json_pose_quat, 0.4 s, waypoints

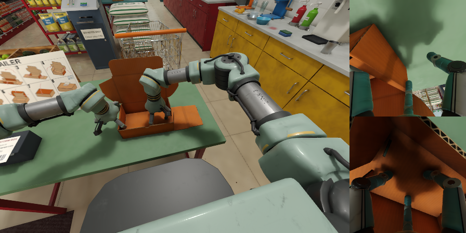R 532 -36 17, 0 1 -100, 3 100 1, 74, tips 0 -45 146, 39 23 146, -39 23 146. L 552 163 51, 38 -3 -93, -9 99 -7, 92, tips 0 54 146, 48 -30 146, -47 -24 146. Base. Camera 97 -19 550, 62 -16 -77, -25 -97 0
{"right": {"position": [0.532, -0.036, 0.017], "rotation": [0.001, 0.015, 1.000, 0.006], "gripper": 0.074, "thumb": [0.000, -0.045, 0.146], "index": [0.039, 0.023, 0.146], "middle": [-0.039, 0.023, 0.146]}, "left": {"position": [0.552, 0.163, 0.051], "rotation": [0.190, -0.053, 0.980, -0.024], "gripper": 0.092, "thumb": [0.000, 0.054, 0.146], "index": [0.048, -0.030, 0.146], "middle": [-0.047, -0.024, 0.146]}, "base": [0.000, 0.000, 0.000]}

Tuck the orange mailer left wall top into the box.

{"right": {"position": [0.532, -0.038, 0.007], "rotation": [0.001, 0.015, 1.000, -0.002], "gripper": 0.076, "thumb": [0.000, -0.045, 0.147], "index": [0.038, 0.023, 0.148], "middle": [-0.041, 0.025, 0.147]}, "left": {"position": [0.551, 0.164, 0.041], "rotation": [0.187, -0.024, 0.982, -0.014], "gripper": 0.078, "index": [0.038, 0.000, 0.142], "middle": [-0.043, -0.046, 0.144]}}
